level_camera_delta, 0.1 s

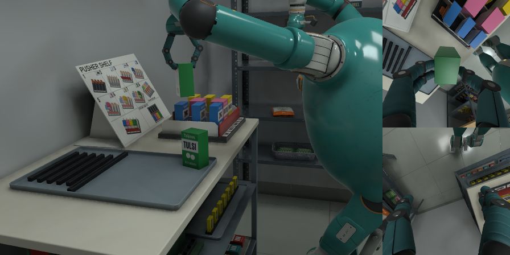R 399 153 1567, 0 100 1, -64 1 -77, 126, tips 0 -75 146, 12 74 147, -12 74 147. L -30 136 1220, 2 100 -8, 97 0 25, 40, tips 0 29 145, 12 -27 147, -12 -28 146. Base. Camera 400, -1 27 96, 100 4 0

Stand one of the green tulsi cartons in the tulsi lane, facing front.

R500500500500500500500 L538501560499515499486t500490498i500509498m500508498 B500500500
